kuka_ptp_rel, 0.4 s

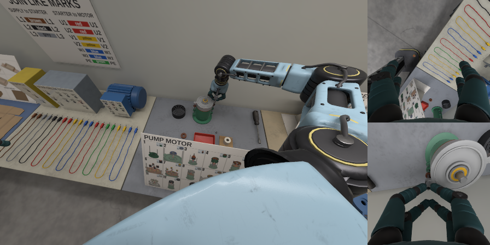R joints 74 72 -89 98 -111 72 166, 495 -417 165, 17 -18 -97, 71 71 0, 4, tips 19 -10 130, 19 10 131, -19 6 130, -19 -4 130. L joints 136 82 -123 113 -80 100 29, 399 383 354, 0 0 -100, 100 0 0, 112, tips 19 66 131, 19 -66 131, -19 -66 131, -19 66 131. Torso joints 848. Base. Head -26 57. Camera 116 -30 684, 49 -24 -84, -43 -90 0

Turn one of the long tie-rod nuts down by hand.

R: PTP_REL {A1 -0.05, A2 -0.04, A3 0.06, A4 -0.03, A5 -0.02, A6 0.03, A7 0.00}
R: GRIP(9.0)
R: SET_thumb({thumb_x 0.1, thumb_y -18.8, thumb_z 7.4})
R: SET_index({index_x 0.0, index_y 27.8, index_z 13.8})
R: SET_middle({middle_x 0.0, middle_y 25.8, middle_z 13.7})
R: SET_ring({ring_x 0.0, ring_y -26.4, ring_z 14.9})
L: PTP_REL {A1 -0.02, A2 -0.02, A3 -0.02, A4 -0.05, A5 0.00, A6 -0.03, A7 -0.04}
